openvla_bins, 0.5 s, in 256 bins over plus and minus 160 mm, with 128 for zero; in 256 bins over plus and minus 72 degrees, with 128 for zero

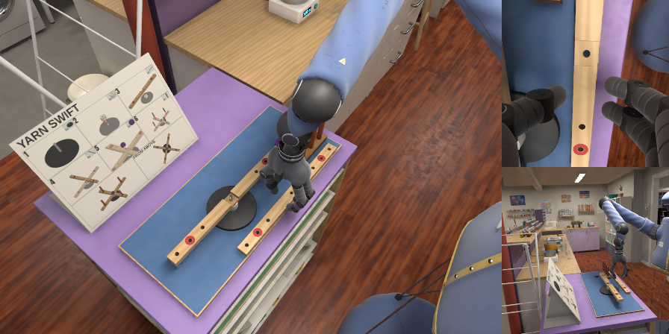R 89 74 975, -1 59 81, 78 51 -36, 40, tips 0 -32 177, 15 30 178, -15 30 178. Camera 908, 0 -59 -81

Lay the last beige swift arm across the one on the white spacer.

127 134 136 128 127 127 67 128 128 128 128 128 128 128 128 128
